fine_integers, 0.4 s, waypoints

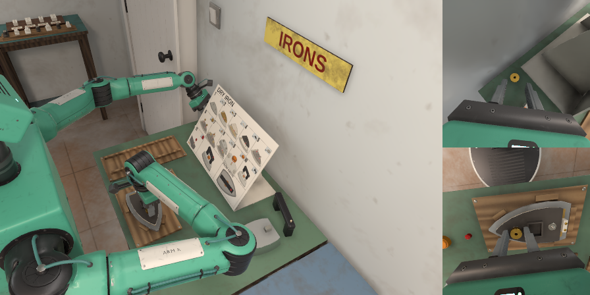R 365 36 49, 1 0 -100, -4 100 0, 33. L 814 383 51, 37 -49 -79, -80 -61 0, 40. Base. Camera 201 -642 936, 41 62 -67, 85 -52 4
36547,3624,4947,-623,31355,4,3318,81387,38344,5091,24432,-12076,8321,4007,0,0,0

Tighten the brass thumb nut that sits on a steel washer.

36584,3634,4993,-15052,27526,-4,3318,81395,38355,5092,24431,-12076,8326,4006,-1,1,2
